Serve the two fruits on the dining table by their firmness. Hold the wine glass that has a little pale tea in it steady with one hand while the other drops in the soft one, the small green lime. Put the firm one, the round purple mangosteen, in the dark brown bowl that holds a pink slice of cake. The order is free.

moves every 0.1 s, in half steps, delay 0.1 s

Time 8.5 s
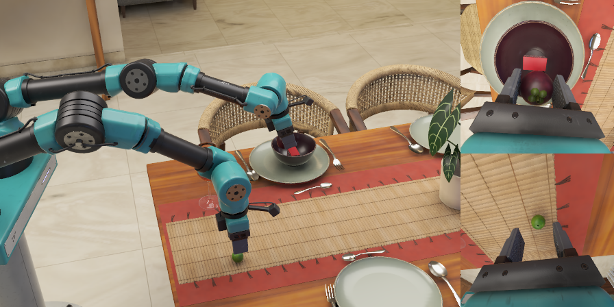C534 R498772547506600502521500402053 L540764656530595504514500401055

hold
R500500500
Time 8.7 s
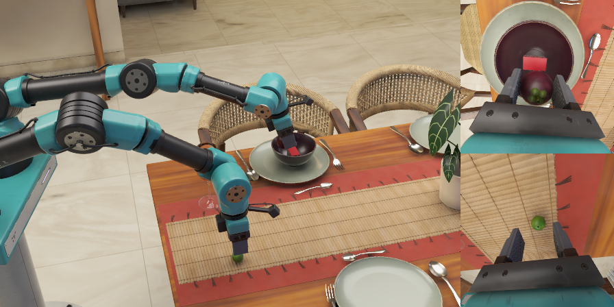C534 R498773547507600502521500402053 L540764656530595504514500401055

R500502500500500500497 L500502500
R500512500500500500496 L500510502
R502524500 L499520504
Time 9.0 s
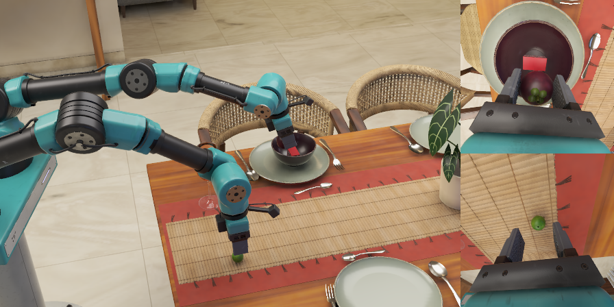C534 R498773547507600502521500402051 L540765656530595504514500401055

R502534500500500500497 L501524506
R502540500 L501524506
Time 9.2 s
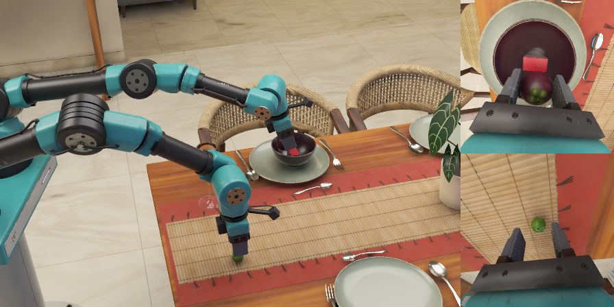C534 R498775547507600502521500402049 L540767657530595504514500401055

R502536500 L501518504
R502530500500500500497 L500512502
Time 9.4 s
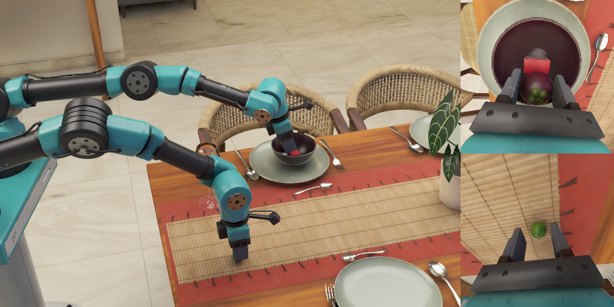C534 R499780547506600502521500402046 L540769657530595504514500401055

R500522500 L500506502
R500514500
